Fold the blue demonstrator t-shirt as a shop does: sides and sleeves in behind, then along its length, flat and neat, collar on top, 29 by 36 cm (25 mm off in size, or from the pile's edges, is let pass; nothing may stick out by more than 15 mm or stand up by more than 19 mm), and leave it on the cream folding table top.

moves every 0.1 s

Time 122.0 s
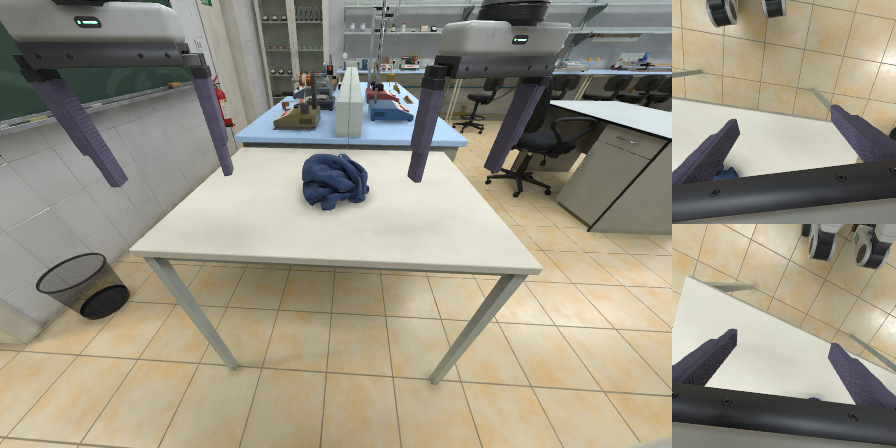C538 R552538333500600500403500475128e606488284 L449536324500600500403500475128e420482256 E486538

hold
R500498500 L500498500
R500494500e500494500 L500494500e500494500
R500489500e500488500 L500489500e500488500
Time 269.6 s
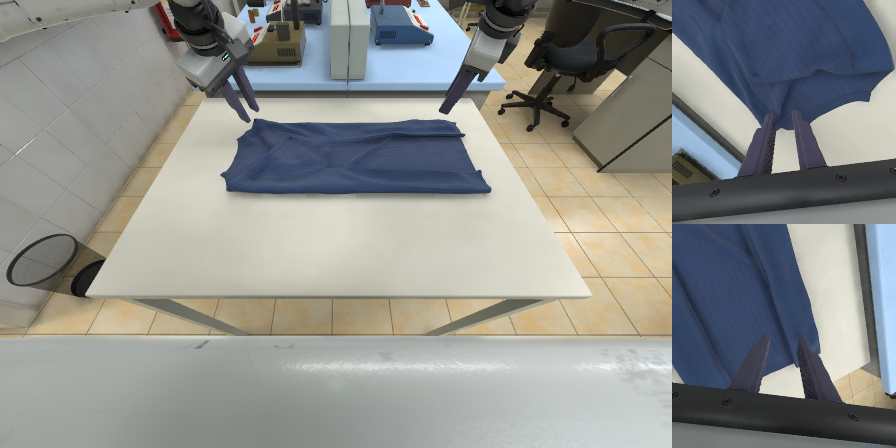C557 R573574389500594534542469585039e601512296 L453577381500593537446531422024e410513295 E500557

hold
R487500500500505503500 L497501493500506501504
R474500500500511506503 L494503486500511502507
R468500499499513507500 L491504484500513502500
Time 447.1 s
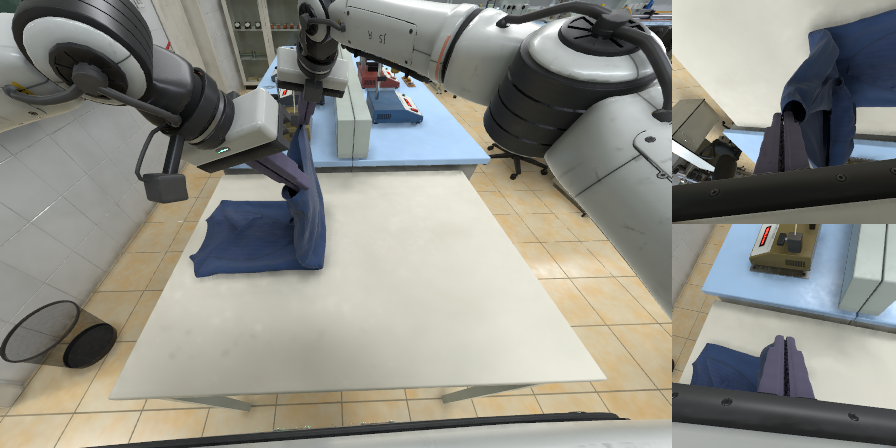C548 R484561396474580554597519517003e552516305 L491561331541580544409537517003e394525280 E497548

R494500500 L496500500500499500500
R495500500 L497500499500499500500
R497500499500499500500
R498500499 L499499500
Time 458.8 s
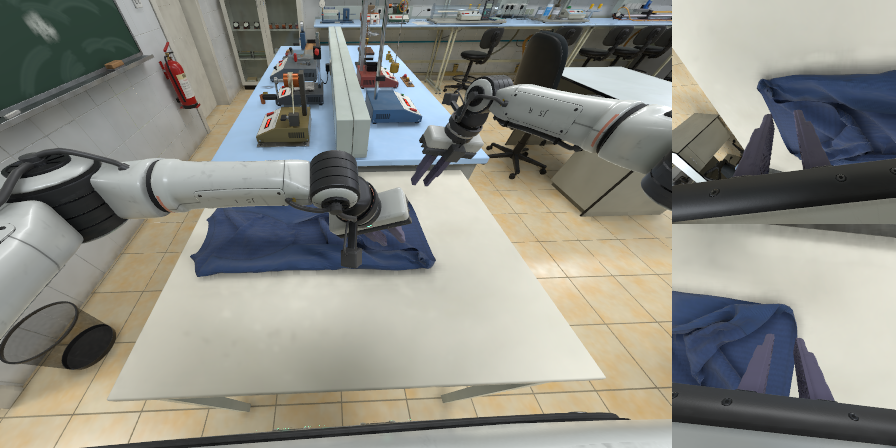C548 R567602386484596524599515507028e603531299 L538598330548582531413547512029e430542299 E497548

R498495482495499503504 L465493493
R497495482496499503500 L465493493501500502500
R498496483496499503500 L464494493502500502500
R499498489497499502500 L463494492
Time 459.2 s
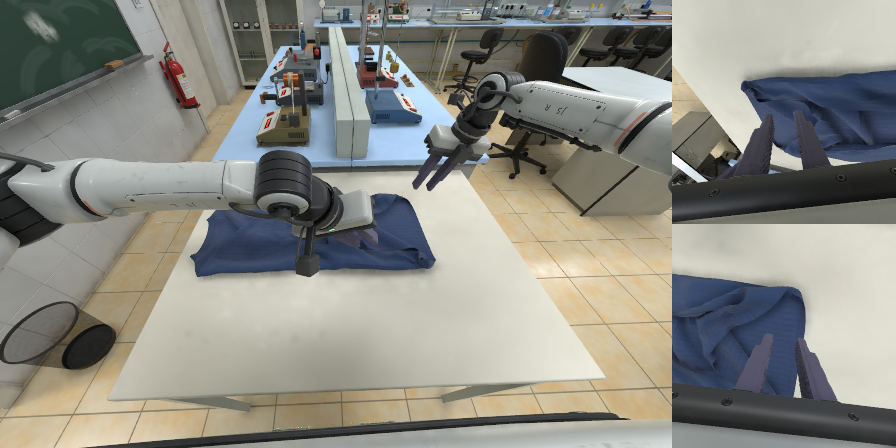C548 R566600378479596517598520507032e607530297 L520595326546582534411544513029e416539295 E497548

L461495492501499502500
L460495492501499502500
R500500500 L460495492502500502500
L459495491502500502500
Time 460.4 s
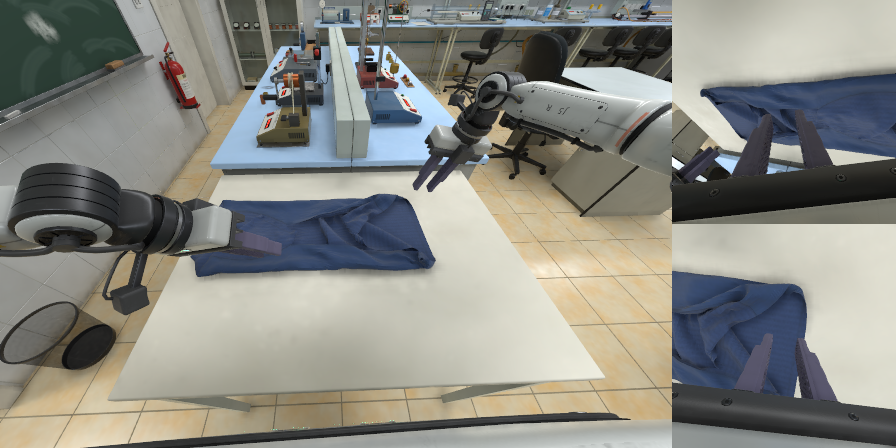C548 R566600377478596516598521508032e608530296 L473590316541582540409539515032e377535258 E497548

L500500501
hold
R498500499 L499500501500498500500
R489500497499501500500 L494501504498493499500
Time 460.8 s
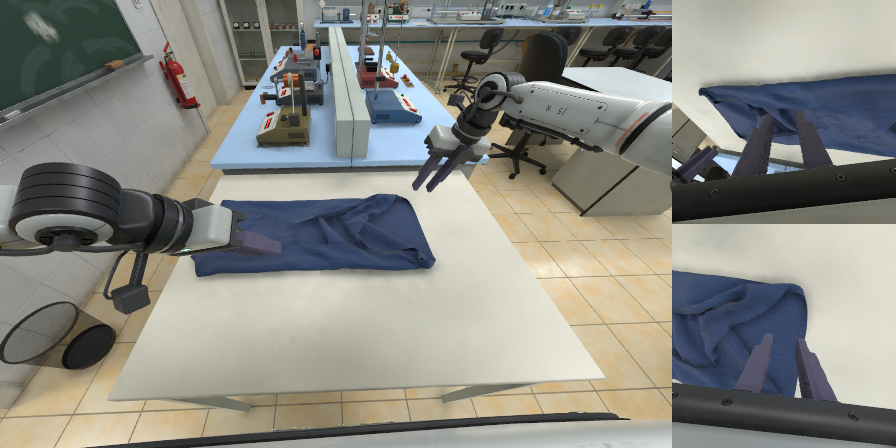C548 R565600377479596516598521507032e608530296 L473590316540582540409539512032e377535258 E497548

R479500494499503501500 L487502508497489498500
R474501492499503501500 L483503510496486498500
R474501492498503501500 L483503510496485497500
R474501493498503501500 L484502509496485497500
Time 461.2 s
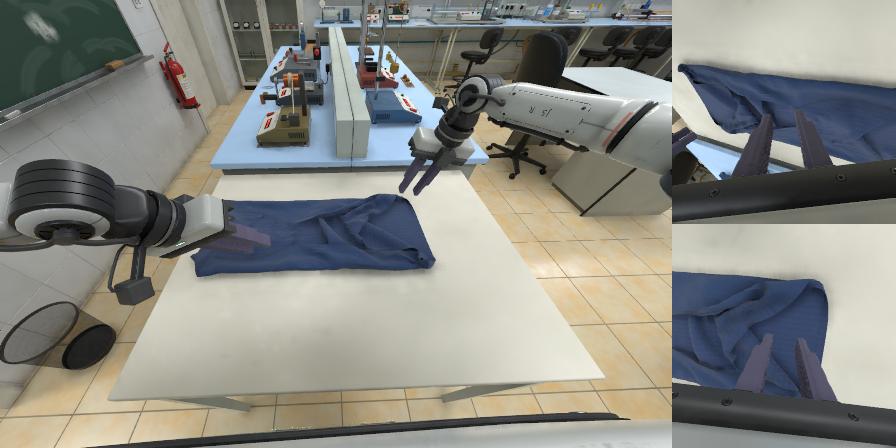C548 R554600373478596515598522502032e605530298 L466591320535583543410543490032e376536256 E497548

R474501492498503501500 L484502509496486497500
R474501492498504501500 L484503509496486498500
R473500492498503501500 L484503509496486498503
R473500492498503501500 L484502509496486497500
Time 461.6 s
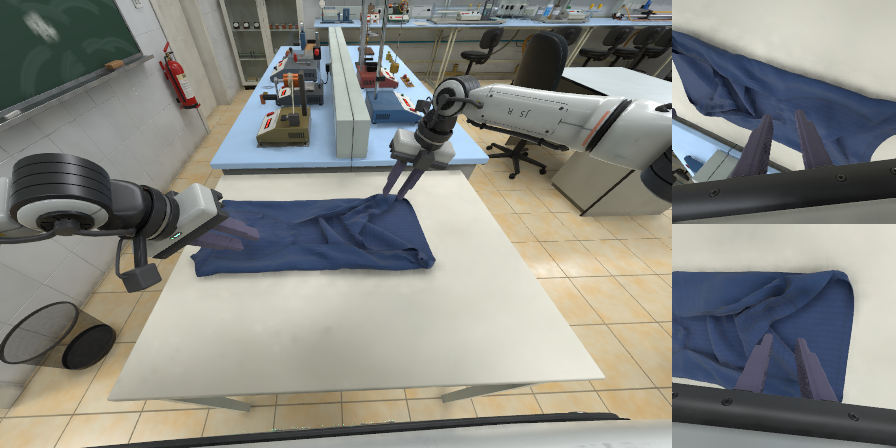C548 R542601370478597513597523497032e602529300 L459592324529585545416545469032e375536255 E497548

R474501492499503501503 L483502509495485497500
R474501492499503501500 L484503509496485497500
R474501492498503501500 L485503509496486498500
R474501493498503501500 L484502509496486498500
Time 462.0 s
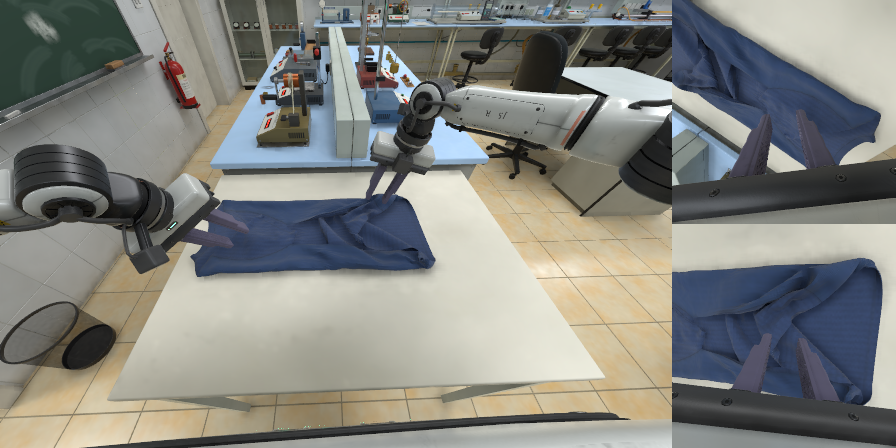C548 R531601366477597512597524491035e597529302 L451593328522587545427545448035e375536254 E497548

R474501492498503501500 L484502509496486497500
R474501492498503501500e487496504 L483503509496486497500
R474500492498503501500 L483503509496486498500
R474500493498503501500 L484502508496486498500
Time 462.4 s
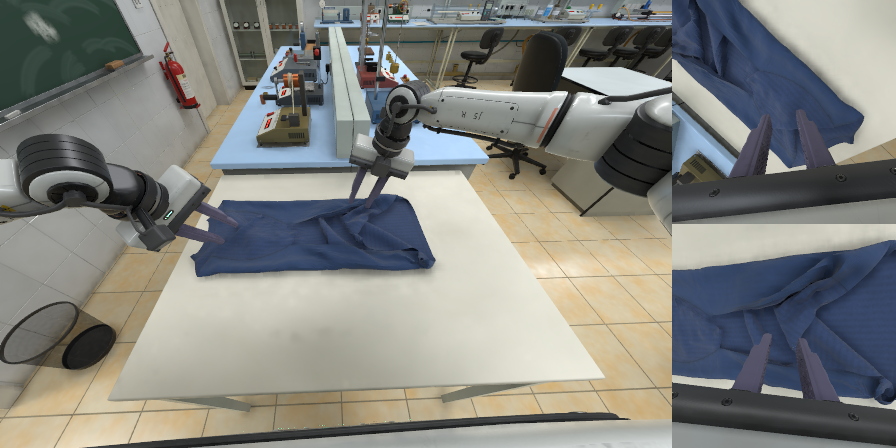C548 R521601363476597511596525487035e590528304 L445594331517588544440545433035e375536255 E497548

R474501493499503501500 L485502508496485497500e501496503
R474501492499504501500 L484503508496485497500
R474500492498504501500 L484502508496486498500
R474500492498503501500 L484503508496486498500
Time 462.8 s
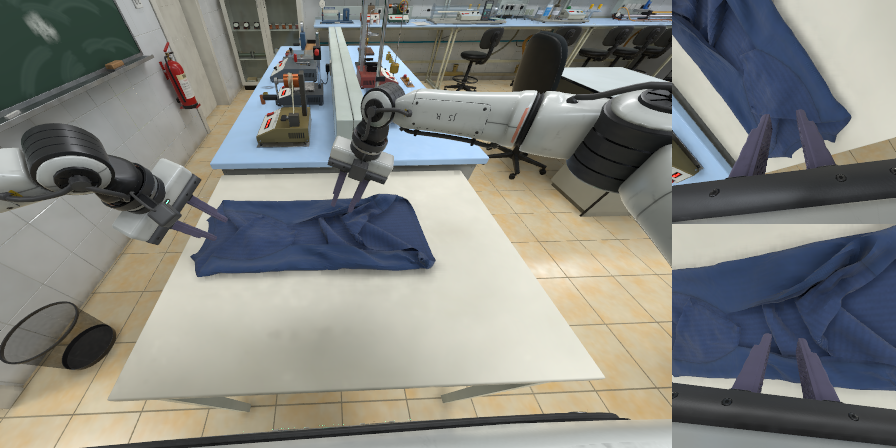C548 R508601359476597509595526480035e583528306 L437596335510591541461541418035e376535256 E497548

R474501492498503501500 L484503509496486497500
R474501493499503501500 L484503508496486497500
R474501492499503501500 L484502508496486498500
R474501492498503501500 L485502508496486498500
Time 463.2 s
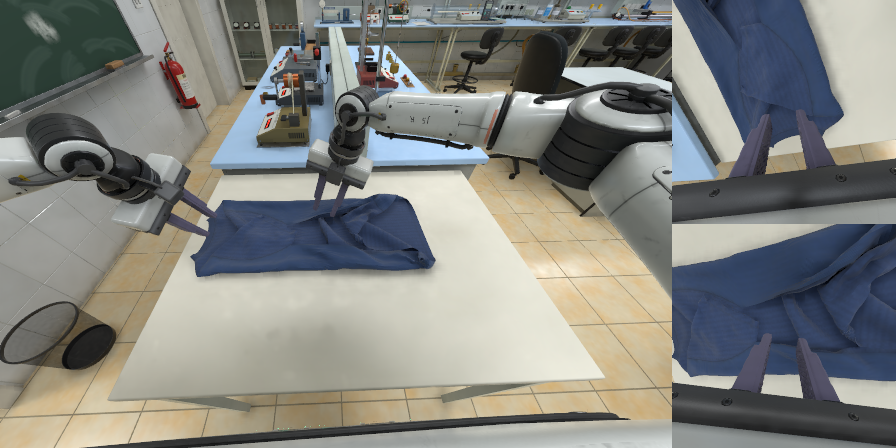C548 R496602356475596508593526475035e576528307 L430597339506593537482537409035e376536258 E497548

R474501493498503501503 L485502508496485497503
R474501492498503501500 L484503508496485497500
R474500492499503501500 L484503508496486498500
R474500492499503501500 L485502508496486498500
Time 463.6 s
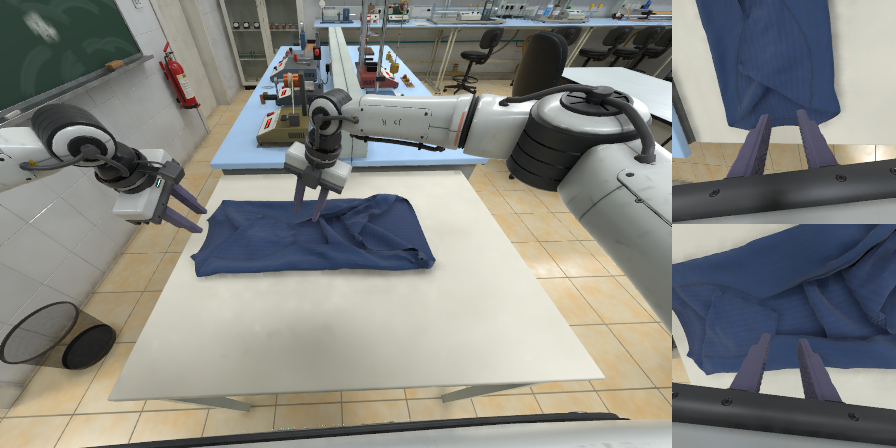C548 R485602352474596507592527470038e567529308 L423598342502595531504531405038e378536260 E497548

R474501493499503501500 L485502508496486497500
R474501492498503501500 L484503508496486497500
R475500493498503501500 L484503508496486498500
R485500496 L485502508496486498500
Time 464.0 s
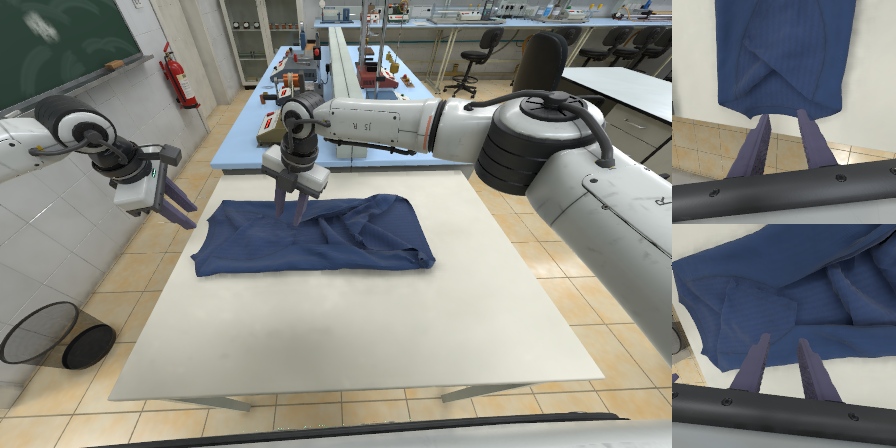C548 R474602349473596505590527465038e557530308 L416599346500597525526524407038e379536263 E497548

L485502507496486498500
L485502507496485498500
L486502507497486498500
L492501505498492498500
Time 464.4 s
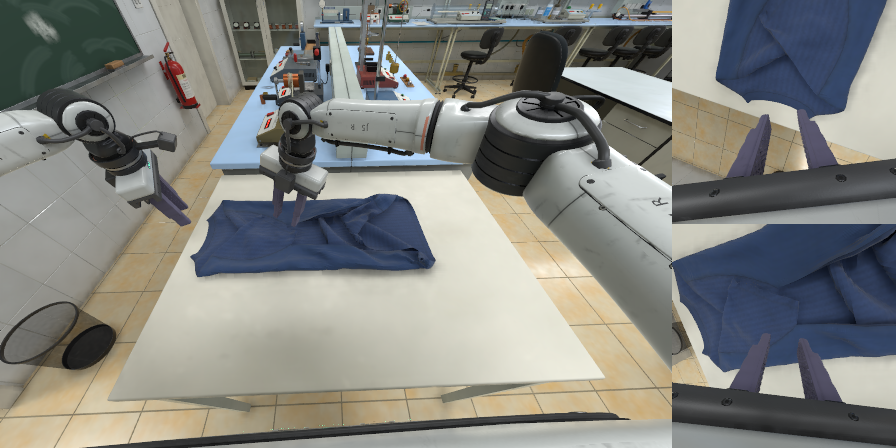C548 R474603349473596505590527465038e556530307 L410600349499598520546518413038e381536266 E497548

hold
L500500500
hold
hold
B500500494
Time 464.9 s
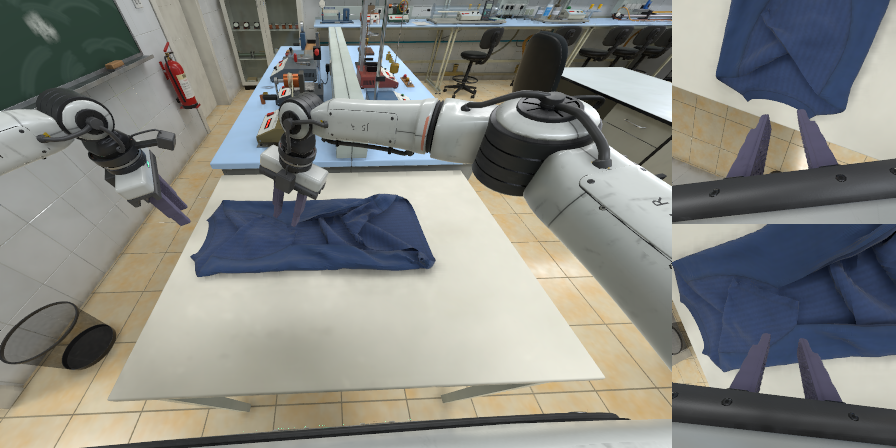C548 R474603349473596505590527465038e556530308 L410600349499598519546517413038e382536266 E497548

B500500484
R500500500 B500500472
R501500500500501500500 L502500501 B500500461
B500500452
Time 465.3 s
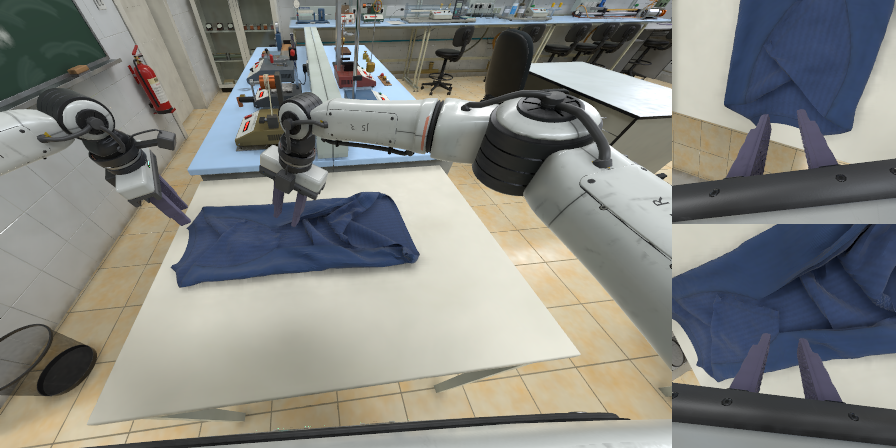C548 R474603349473596506590527465038e555530308 L410600349500598519546517413038e381536264 E497548

B500500443
R501500500 B500500436
L501499501 B500500430
B500500426
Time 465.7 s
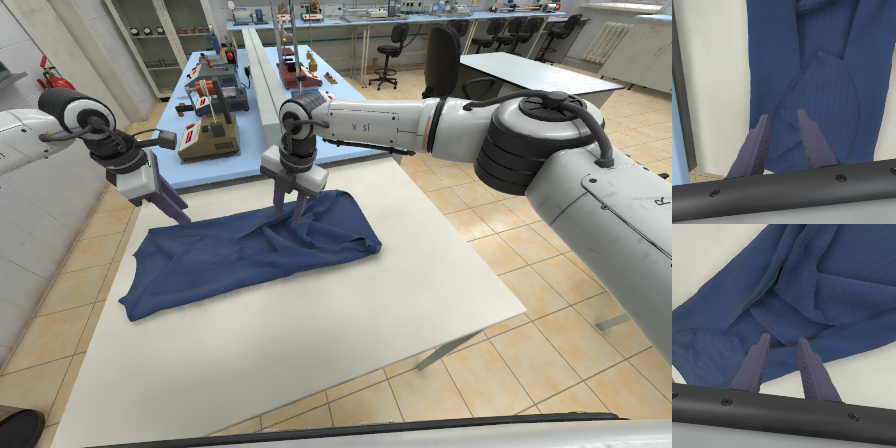C548 R474603349473596506590527465038e554530309 L410600349499598519546517413038e380536263 E497548

R500500500 B500500423
B500500423
B500500424
R500500500 B500500427
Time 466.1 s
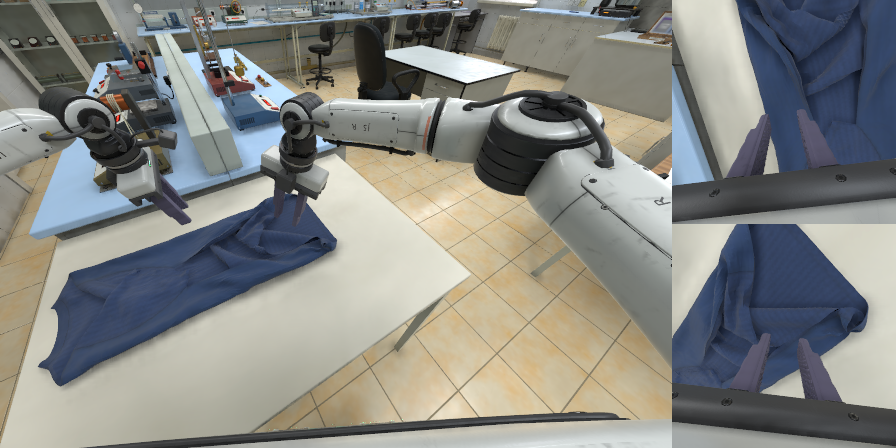C548 R474603349473596506590527465038e557530307 L410600349499598519546517413038e382536267 E497548

B500500431
B500500438
B500500445
L499500499 B500500454
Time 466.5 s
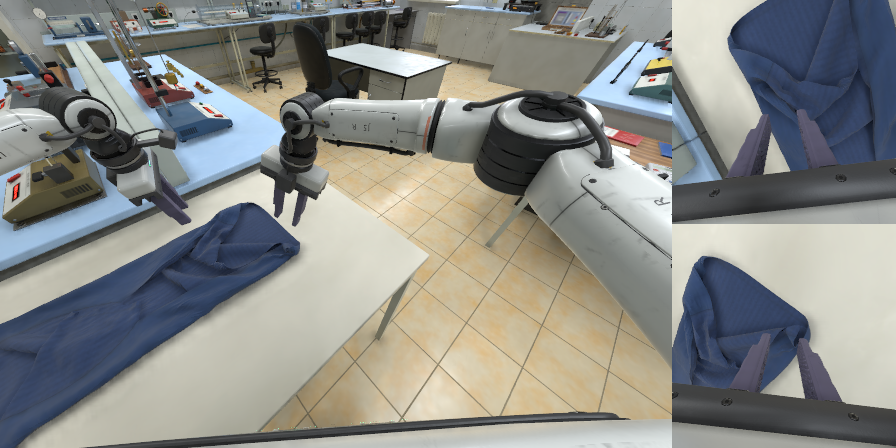C548 R474603349473596506589527465038e555530308 L410600349499598519546517413038e381536265 E497548

R499500500 B500500464
B500500475
R499500499 B500500486
R498500499 L498501499
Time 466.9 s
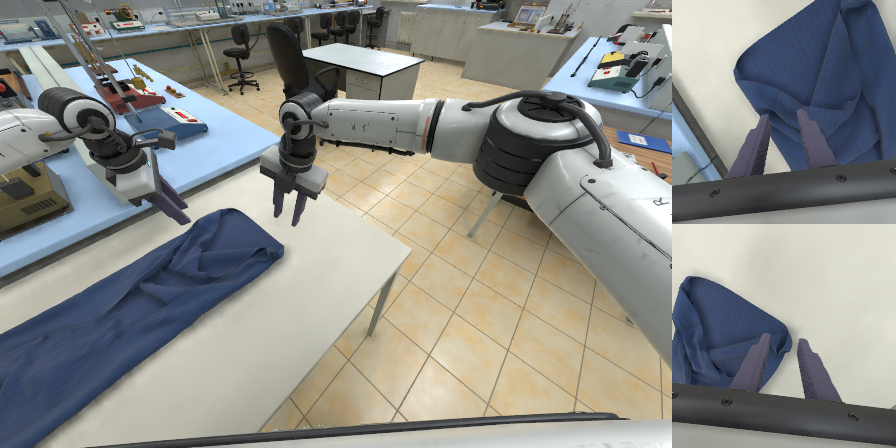C548 R474603349473596506590527465038e556530307 L410600349499598519546518413038e382536267 E497548

hold
hold
hold
hold
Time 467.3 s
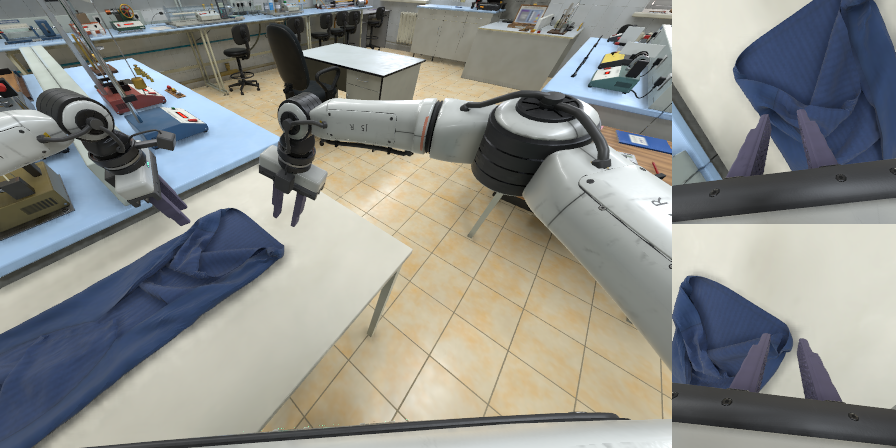C548 R473603349473596506590527465038e556530307 L410600349499598519546518413038e382536266 E497548

R497501498500502500500 L500501502500494499500
R494503497499505501500 L501502505500488498500
R493504497499506501500 L502502506500486498500
R493504497499506500500 L502502506500486498500
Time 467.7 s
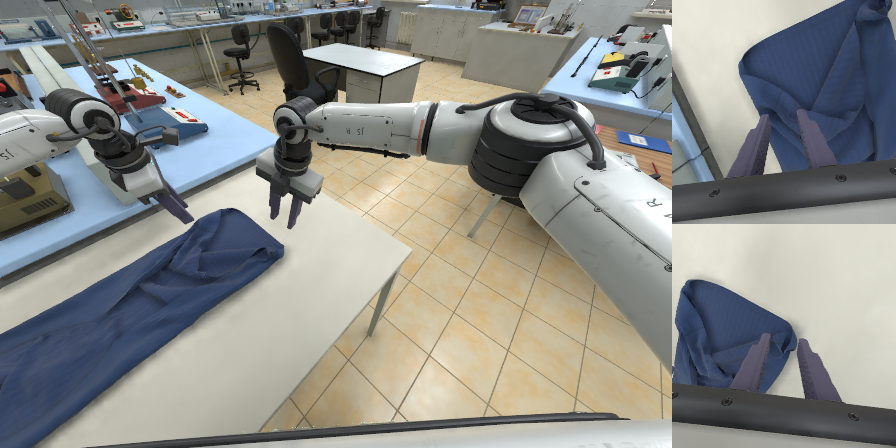C548 R471604348473596507587527458038e555530307 L410601351499598519561516422038e383537268 E497548

R493504496499506500500 L501502506500485498500
R493504496499506501500 L501502506500485498500
R494504497500505501500 L502502505500486498500
R494503497500505501500 L501502505500486498500
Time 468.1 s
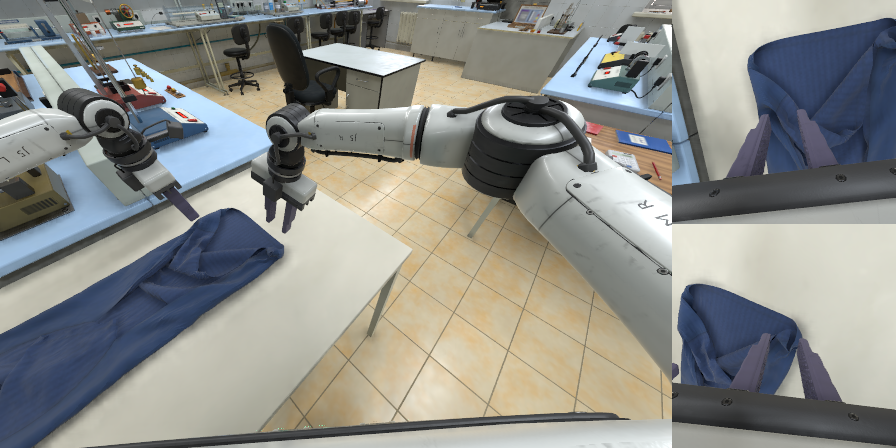C548 R468605346473596508583528451038e553530307 L411602353498598519577514438038e385537271 E497548

R493503497499506501500 L501503506500486498500
R493503497499506500500 L502503506500486498500
R493504497499506500500 L501502505500486498500
R493503496499506501500 L501502505500486498500
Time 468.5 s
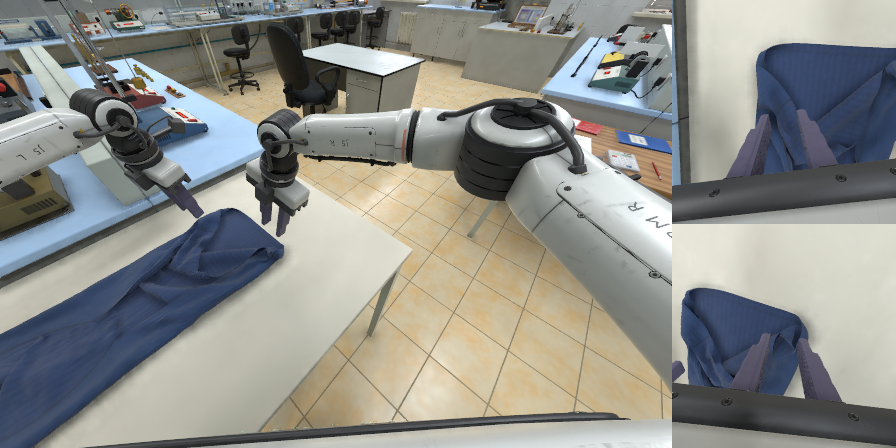C548 R465607345473596509577527443038e551531307 L411603356497598518589511456038e387538273 E497548

R494504496499506501500 L501502506500486498500
R494504497500505500500 L502502506500486498500
R493504497500505500500 L502502506500486498500
R493503497499505501500 L502502505500486498500
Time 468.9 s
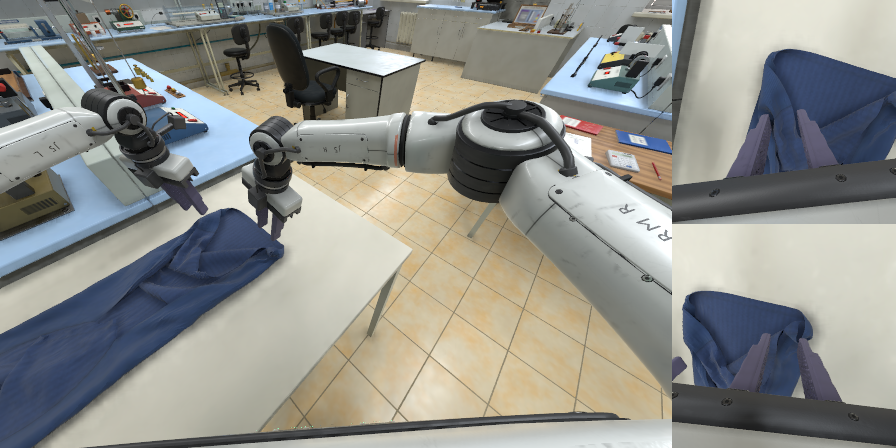C548 R462608343473596511572528437038e549531306 L412604358496599517597508476038e389539276 E497548

R496502498499504501500 L501502505500486498500
L502502506500486498500
L501502506500486498500
L501502505501487498500
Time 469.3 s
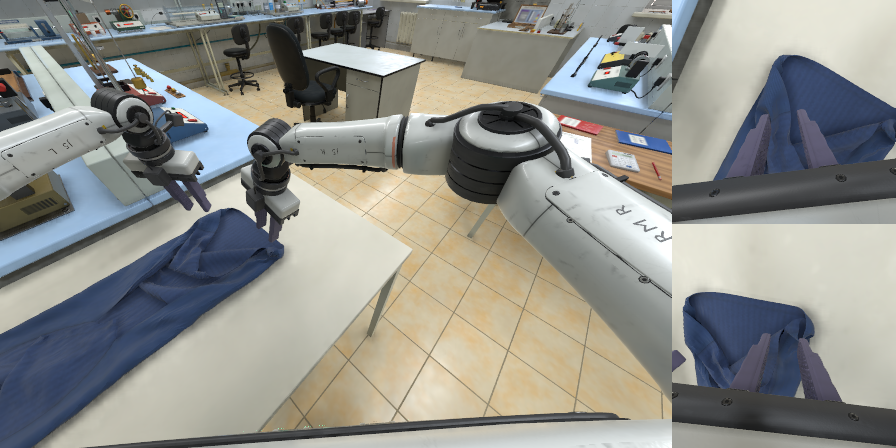C548 R462609343472596511570528435038e548531306 L413605361496599516600505497038e392539279 E497548

L501501503501492499500
hold
hold
hold
R500502500499507500500
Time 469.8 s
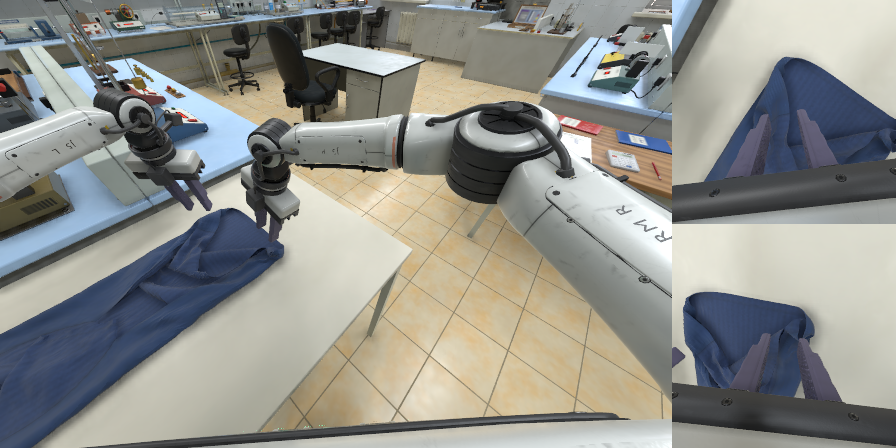C548 R462609343472596511570528435038e548531306 L413605361496599516600504502038e392539279 E497548

R499505500497515500500
R498506500496518500500
R499506500496518499500
R500506500496518500500
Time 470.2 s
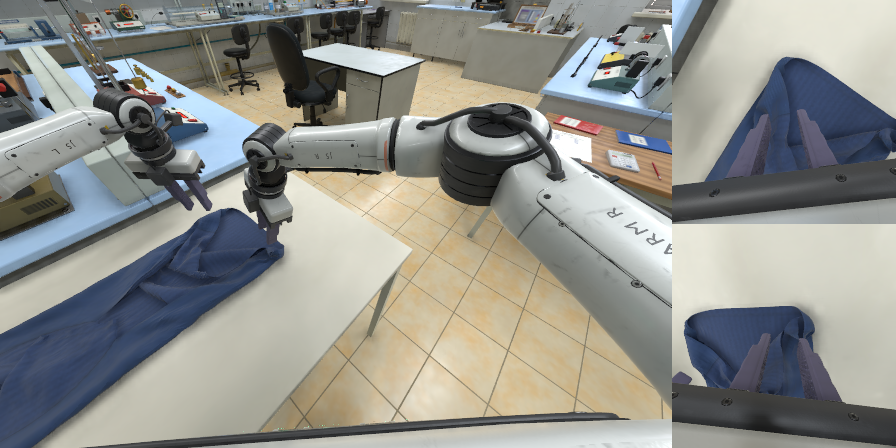C548 R461611343476596512552524418038e545531305 L413605361496599516600504502038e392539279 E497548

R499507500497518500500
R499507501497518500500
R499506500496518500500
R499506499496518500500
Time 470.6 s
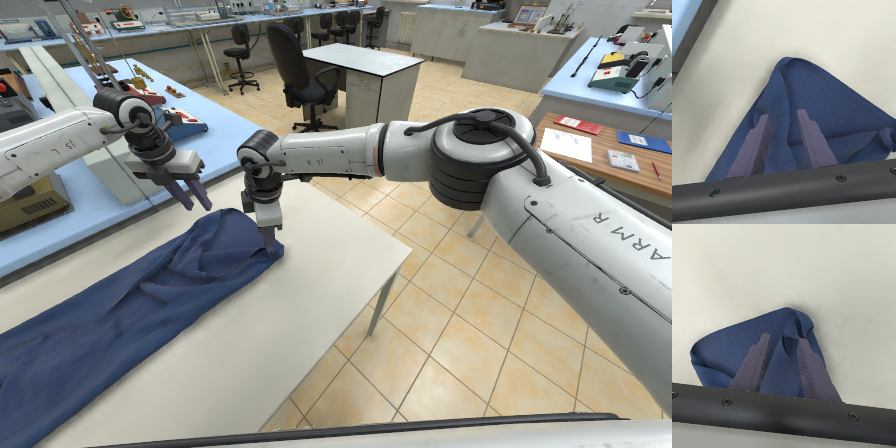C548 R461614343479597513527519406038e542532304 L413605361496599516600504502038e392539279 E497548

R499507500496518500500
R499507500496518500500
R499507500497517500500
R500507501498514499500
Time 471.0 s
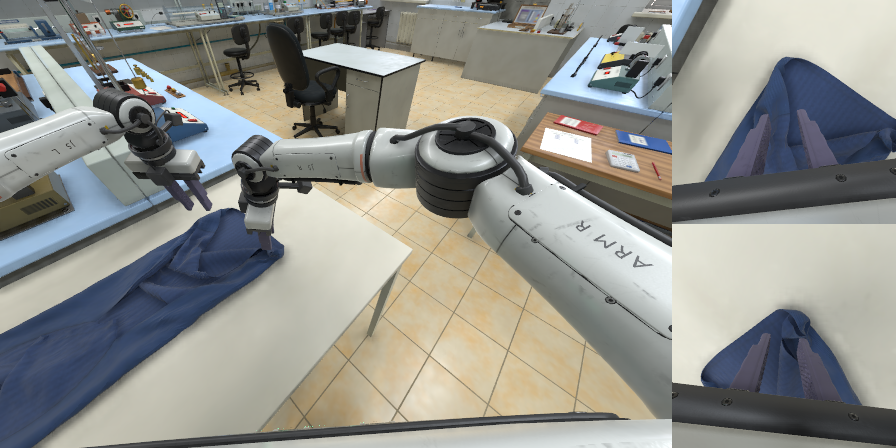C548 R460617343483598513501513401038e538534303 L413605361496599516600504502038e392539279 E497548

R499508500499510499500
R499508501499507500500
R499508501499507500500
R499508501499507500500
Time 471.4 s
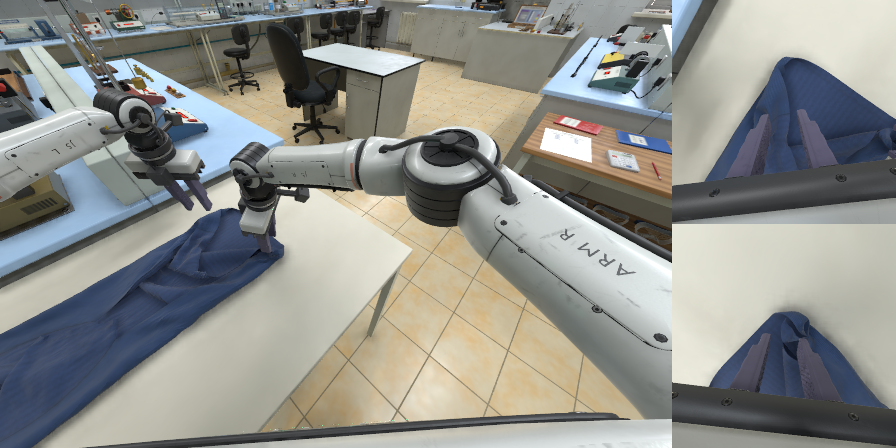C548 R460620343485598513487511401038e535536302 L413605361496599516600504502038e392539279 E497548

R499508500499507500500
R500505501
hold
R500500500500500500500
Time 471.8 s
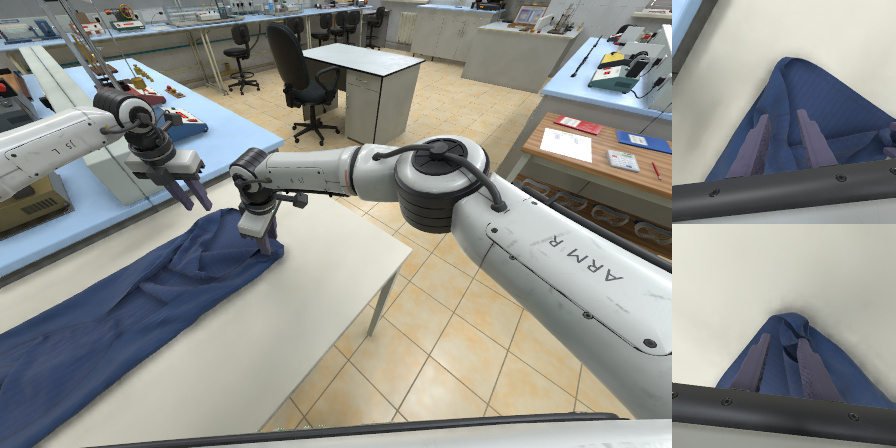C548 R460623344486598513481510402038e534538301 L413605361496599516600504502038e392539279 E497548

hold
hold
Re502508501
Re504514501
Re503515501
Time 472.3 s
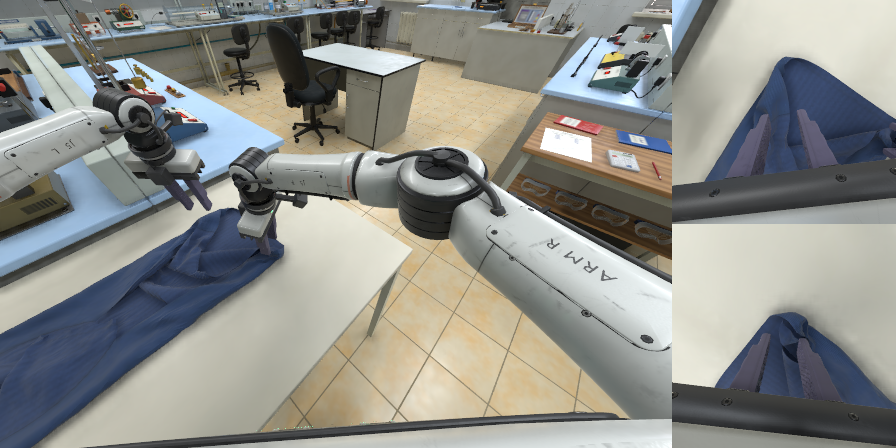C548 R460623343486598513481510402038e534541301 L413605361496599516600504502038e392539279 E497548

Re503514500
Re503517499
R500501500e502516498
R500507500e500513497
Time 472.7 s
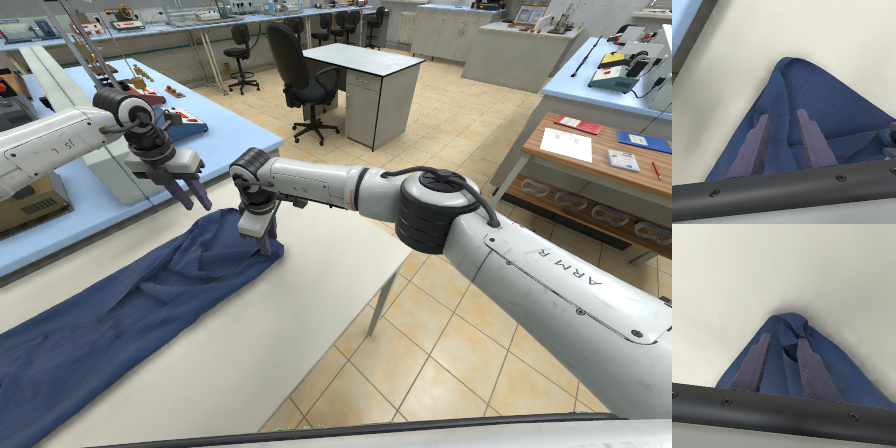C548 R460623344486598513481510402038e535548301 L413605361496599516600504502038e392539279 E497548

R499512499
R498513498
R499512499
R500509500
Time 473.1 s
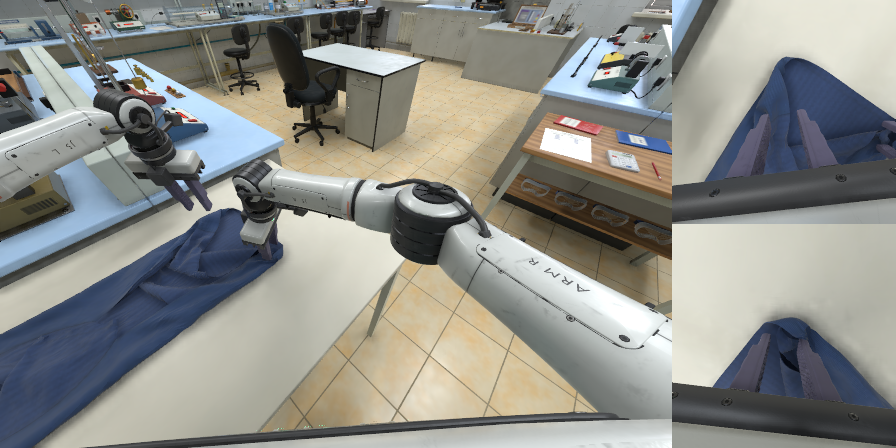C548 R459629343486598513481510402038e534551300 L413605361496599516600504502038e392539279 E497548

R500505500
R500502500
R500501500500500500494
R500502499
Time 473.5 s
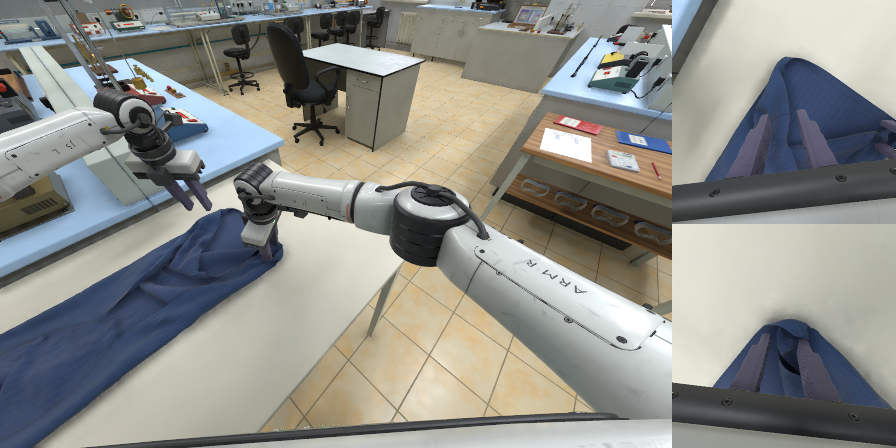C548 R459630343486598513481510402038e534552299 L413605361496599516600504502038e392539279 E497548

R500502498500500500488
R500501498
R500501499500500500494
R500500498
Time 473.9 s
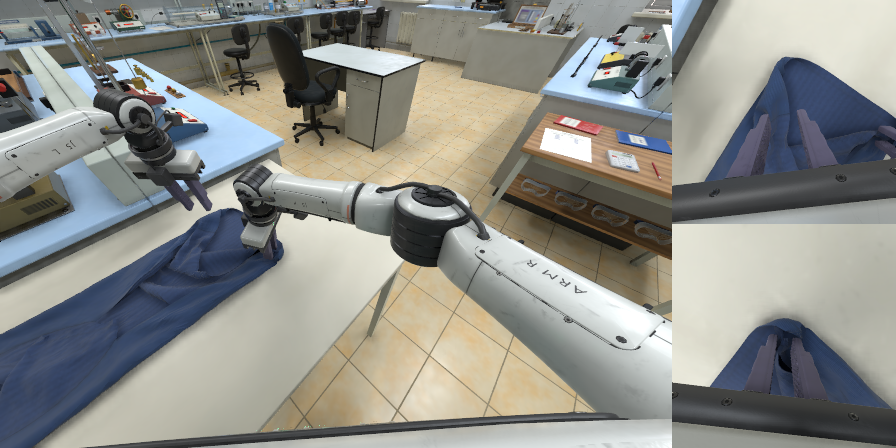C548 R459630342486598513481510402021e535552299 L413605361496599516600504502038e392539279 E497548

R500500498500500500493
R499500498
R499500498500500500495
R499500497
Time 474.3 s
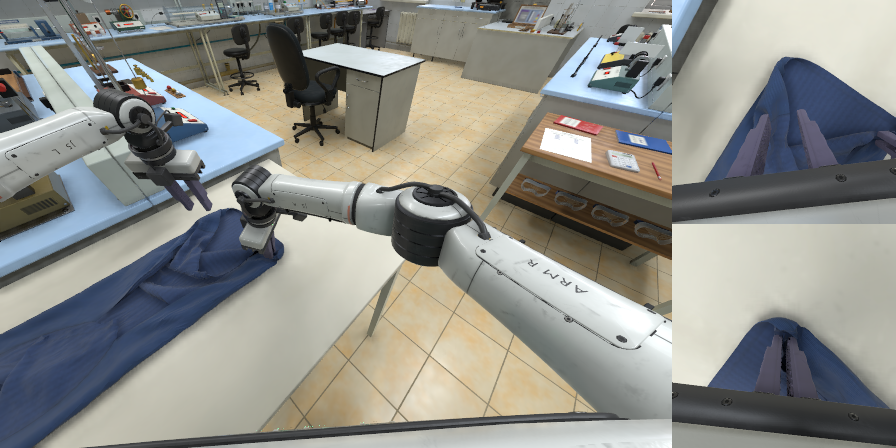C548 R459630341486598513481510402008e535552299 L413605361496599516600504502038e392539279 E497548

R500500498500500500495
R500500498
hold
hold
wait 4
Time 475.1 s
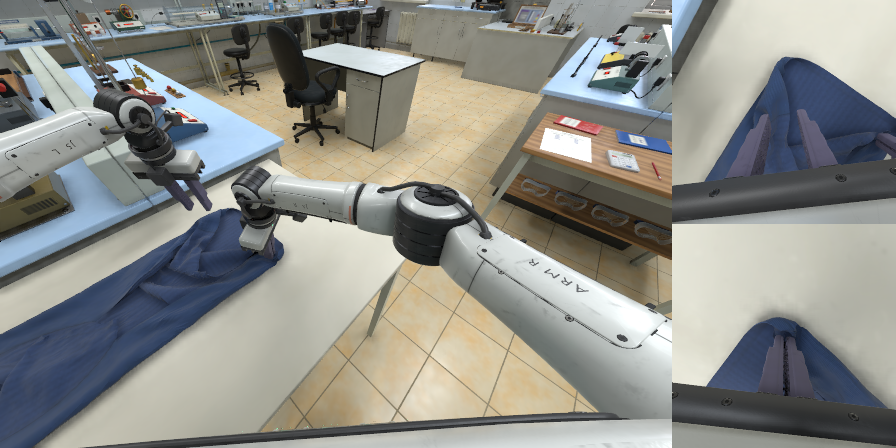C548 R459630341486598513481510402003e535552300 L413605361496599516600504502038e392539279 E497548

R500496499501495499500 L500504500499499502500
R500492499502490499500 L501507500498499504500
R501490499502488499500 L502508499498499505500
R502491499501488498500 L501508499498499505500
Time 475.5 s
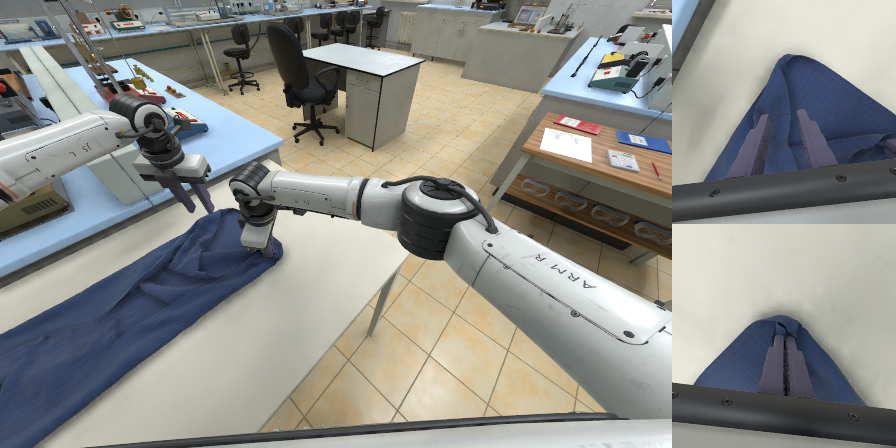C548 R459627340486598513496513401003e537551301 L413608361490599514599510503038e394540281 E497548

R502491499501488498500 L501508499498499505500
R502491499501488498500 L501508499498499505500
R503492498502487498500 L501507499498499506500
R503494497502485498500 L501507499498499505500
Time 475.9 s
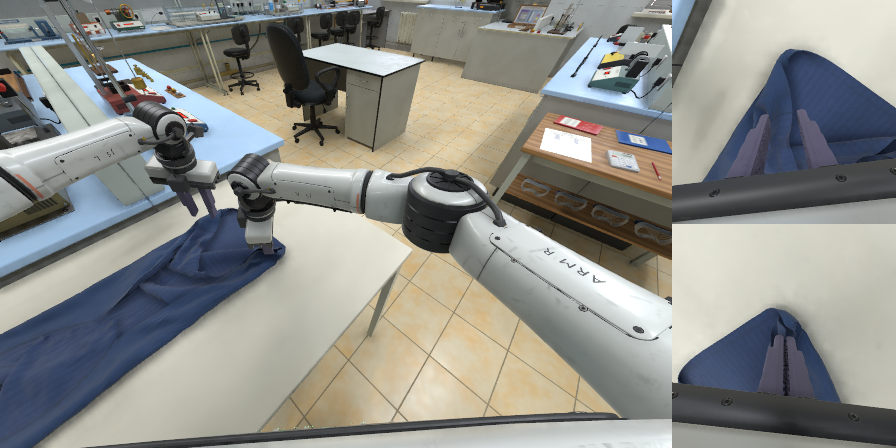C548 R460623339486598513515515402003e538548302 L414611361482598510598518504038e398541284 E497548

R504494496502484498500 L501507499498499505500
R504494496502485498500 L501508499498499505497
R504494497502485498500 L502508499498499505500
R505494497502484498500 L501507499498499505500
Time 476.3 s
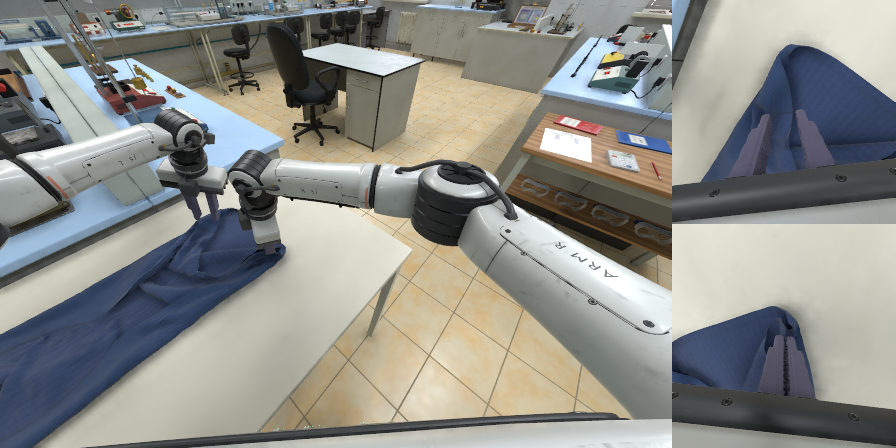C548 R462620338486598513538517409003e541547303 L414615360474596507597525505035e402542287 E497548

R505494496502484498500 L501507499498499505500
R505495496502485498500 L501507499498499505500
R505495495502485498500 L501507499498499505500
R506495495502484498500 L502508499498499505500
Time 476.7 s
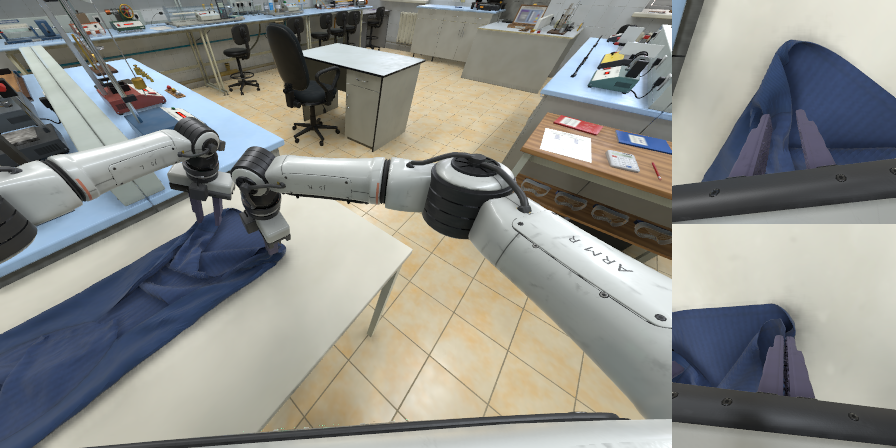C548 R464618336486598513559519422003e545545305 L415618360467594503594533506035e406543289 E497548

R506495495502484498500 L501508499498498505500
R505496496502486498500 L501506499498499505500
R503497498501491499500 L500504499
R501499499
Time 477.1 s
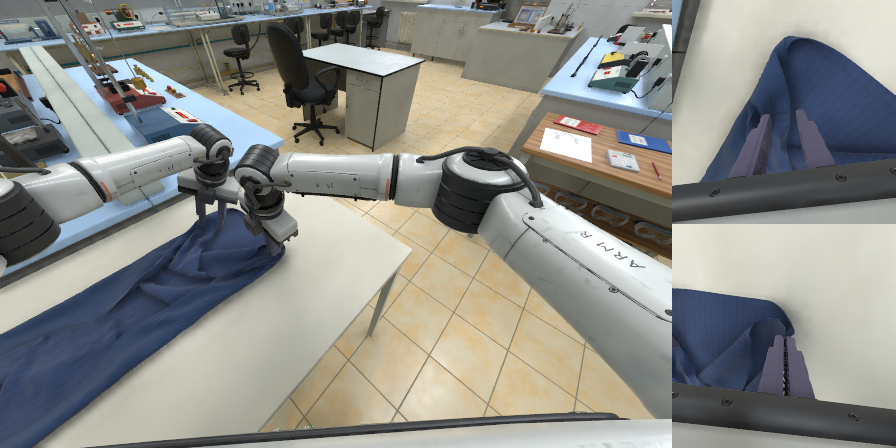C548 R466616334486598513572519434003e548543306 L415620359462592500592538506035e410544292 E497548

L500500500
hold
hold
L499504500
L497509500
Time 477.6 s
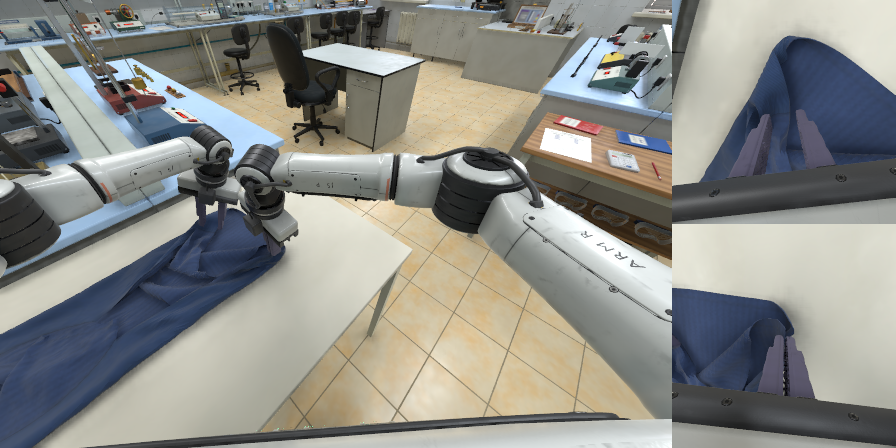C548 R466616334486598513572519433003e548544306 L415621359462592501592538506035e410545292 E497548

L496512500
L497511500
L498510500
L497508500
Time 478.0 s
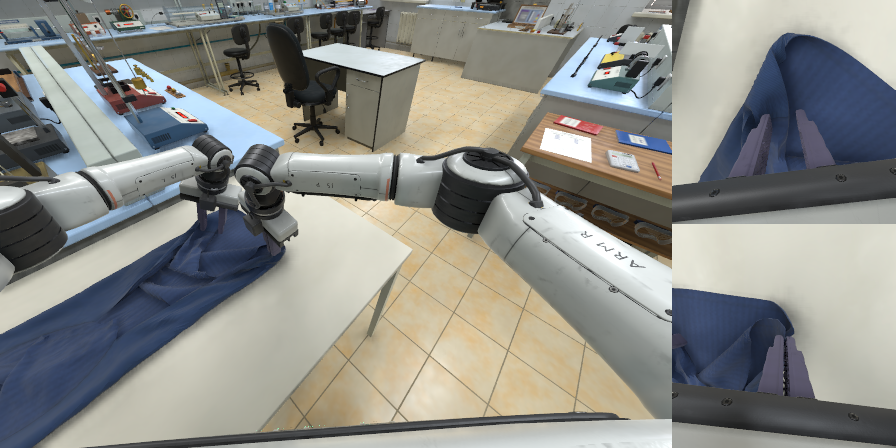C548 R466616334486598513572519433003e548544306 L413626359462592501592538506035e411547291 E497548

L497507500
L497506500
L498505501
L498504500500500500495
